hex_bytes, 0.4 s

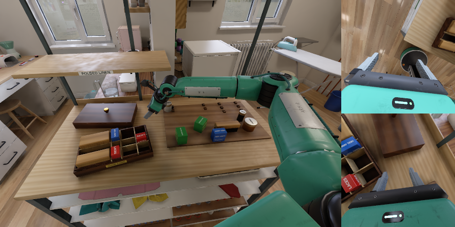R -115 452 570, -54 81 22, 13 -18 98, 61. L -580 275 168, 0 100 0, 92 0 38, 110. Base. Head -23 39. Camera 543, 0 63 77, 100 0 0

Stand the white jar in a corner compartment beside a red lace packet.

576BC06D17CA9949CB7198028047FF800800800000800800800800800
